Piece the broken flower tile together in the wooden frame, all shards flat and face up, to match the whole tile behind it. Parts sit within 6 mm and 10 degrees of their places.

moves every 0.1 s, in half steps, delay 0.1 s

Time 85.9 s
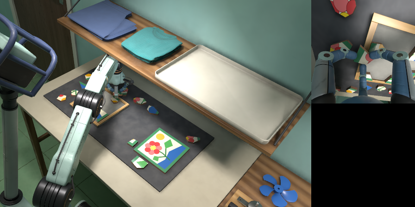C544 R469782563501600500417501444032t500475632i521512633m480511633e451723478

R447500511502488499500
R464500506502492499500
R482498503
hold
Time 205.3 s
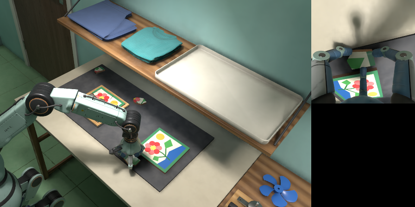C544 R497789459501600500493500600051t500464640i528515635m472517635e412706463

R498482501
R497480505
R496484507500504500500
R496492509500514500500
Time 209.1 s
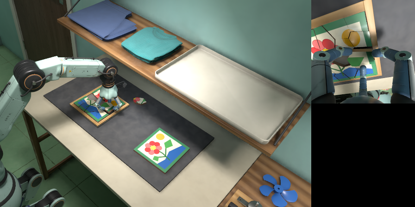C544 R465782535500600500506500400050t500463639i527515636m473516636e394700488

hold
R499502498
R499506498
R500508500
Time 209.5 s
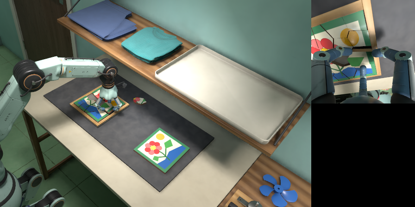C544 R465782534500600500506500400050t500463639i527515636m473516636e394699488

R500508500
R500506500
hold
R500502500
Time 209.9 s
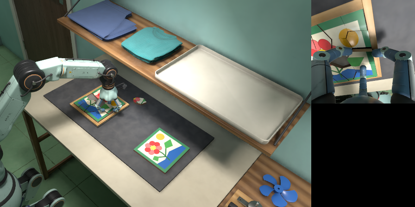C544 R465784534500600500506500400050t500463639i527515636m473516636e394700488

hold
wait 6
Rt500507498i497496499m502495499
R500498500t500500499i499500500m501500500
R500494500t500497503i502501503m498501503
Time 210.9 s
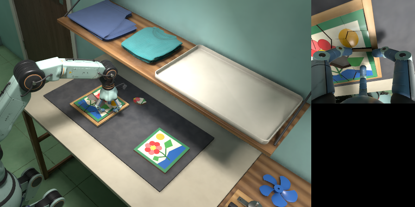C544 R465784534500600500506500400050t500463639i527515636m473516636e394700488

R500490500t500495505i504501505m497502505
R500492500i503501505
Rt500499501i503502503m497502502
Rt500501499i503502501m497502501
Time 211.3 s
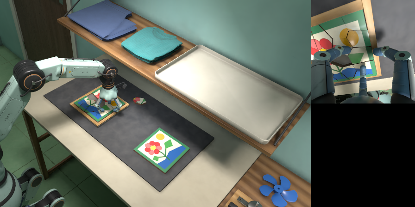C544 R465782534501600500506500400059t500459644i531517640m470517641e394699488

Rt500502498
Rt500502498m497501500
Rt500500499m498501500
Ri501501500
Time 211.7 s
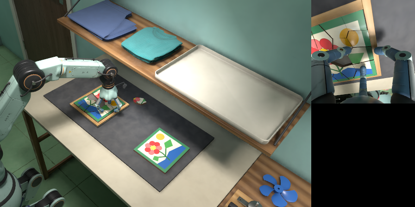C544 R465782534500600500506500400061t500460642i533519641m467519642e394699488

hold
R502500499500498500500t500502498i499500498m502499498
R505498496500490500500t500503499i497498499m503498499
R510496491500480500500t500507498i493496498m507496498
R519496486500468500500t500501500i499499500m501500500
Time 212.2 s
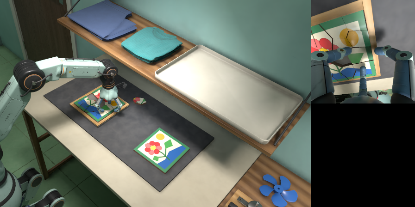C544 R466782534500600500509500400060t500462640i533519640m467519640e394700488

R531498485500456500500t500503500i496498499m504498499
R547500491500448500500t500504498i494496497m506497497
R564500499500446500500t500498499i503502499m497501499
R574502506500448500500
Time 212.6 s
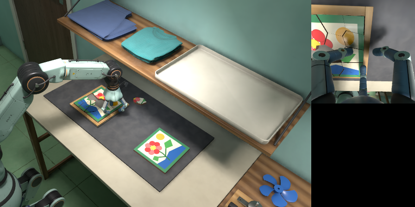C544 R473781531500600500539500408050t500466640i528516639m472516639e399703488

R577502510500454500500
R570500512502462499500
R559500511502470499500m499501500
R539500508499482498500
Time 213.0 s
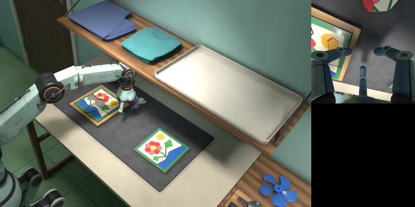C544 R489781533500600500569500428058t500463639i532519639m468518639e412718491

R522502504499492498500
R509500504500496500500
hold
hold
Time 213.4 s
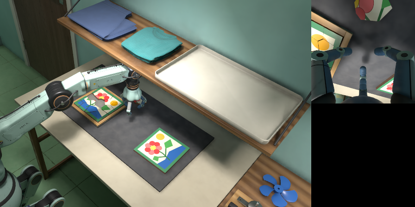C544 R494781534500600500576500434059t500462639i532519639m467519639e418729493

hold
B504502500
B516506500
B531512500
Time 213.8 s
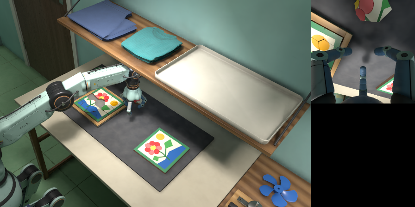C544 R495781535501600500576500434059t500462639i532519639m467519639e419729493

B542516499
B545518499
B542517500
B532513500
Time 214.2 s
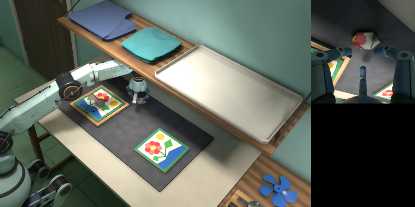C544 R502781553500600500575500434059t500462639i532519639m467519639e424729509

R499500498 B516506500
hold
hold
hold
